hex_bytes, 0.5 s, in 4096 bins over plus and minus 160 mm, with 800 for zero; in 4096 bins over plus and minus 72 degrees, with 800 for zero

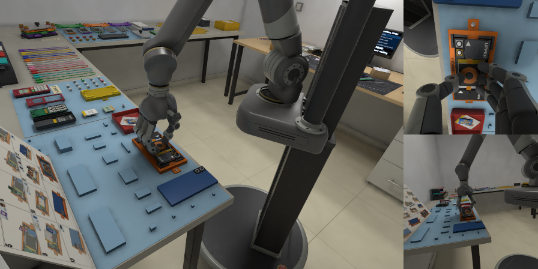R -94 487 658, -1 100 0, -79 -1 -62, 26, tips 0 -26 175, 30 24 177, 0 23 177, -30 24 177. Base. Camera 534, 6 56 83, 99 -10 0

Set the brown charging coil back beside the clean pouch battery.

80280579A80080080094980075F80F80089080980088C803800893802800800800
